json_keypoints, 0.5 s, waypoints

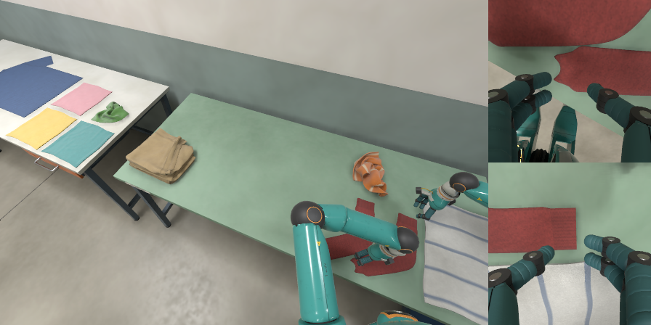R 551 -312 896, 1 1 -100, 91 -42 0, 33, tips 0 -26 145, 12 24 146, -12 25 146. L 354 -35 890, 0 0 -100, 16 -99 0, 40, tips 0 29 145, 12 -28 146, -12 -28 146. Base. Camera 148 421 1786, 59 2 -81, 2 -100 -1
{"right": {"points": [550.0, -312.8, 1015.9, 526.8, -300.8, 895.8, 575.1, -323.1, 896.0], "thumb": [0.0, -26.0, 145.1], "index": [11.5, 24.3, 146.2], "middle": [-11.5, 24.5, 146.3]}, "left": {"points": [354.4, -35.9, 1009.8, 359.1, -65.0, 889.7, 349.7, -5.9, 889.9], "thumb": [0.0, 28.9, 145.3], "index": [11.5, -27.9, 146.1], "middle": [-11.5, -28.1, 146.3]}, "base": [0.0, 0.0, 0.000]}

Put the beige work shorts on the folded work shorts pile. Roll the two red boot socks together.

{"right": {"points": [545.1, -309.3, 940.0, 521.5, -297.3, 819.9, 570.0, -320.1, 820.1], "thumb": [0.0, -26.3, 145.1], "index": [11.5, 24.5, 146.2], "middle": [-11.5, 24.6, 146.1]}, "left": {"points": [352.3, -34.9, 937.9, 356.9, -64.1, 817.7, 347.5, -4.4, 818.1], "thumb": [0.0, 29.2, 145.3], "index": [11.5, -28.3, 146.2], "middle": [-11.5, -28.5, 146.4]}}
